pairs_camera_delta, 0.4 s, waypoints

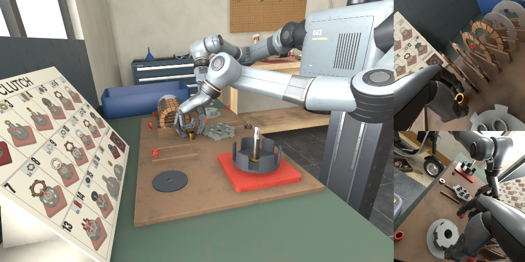R 47 -127 914, 5 92 38, 5 38 -92, 50, tips 17 1 124, 28 91 125, 6 44 75, -13 40 67. L -16 2 717, 5 92 38, 100 -7 3, 26, tips 17 -25 123, 25 -68 125, 6 -68 125, -13 -40 67. Base. Camera 310, -6 -92 -38

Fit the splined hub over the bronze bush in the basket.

R: position x=+0 y=+0 z=+0 grip=+1 thumb thumb_x=+0 thumb_y=+0 thumb_z=+0 index index_x=+1 index_y=+0 index_z=+0 middle middle_x=+0 middle_y=+0 middle_z=+0 ring ring_x=+0 ring_y=+0 ring_z=+0 | L: position x=+0 y=+0 z=+0 grip=-25 thumb thumb_x=+0 thumb_y=-7 thumb_z=+0 index index_x=-1 index_y=+8 index_z=-1 middle middle_x=+0 middle_y=+7 middle_z=+0 ring ring_x=+0 ring_y=+0 ring_z=-1 | base forward=+0 left=+0 turn_left=+0.0
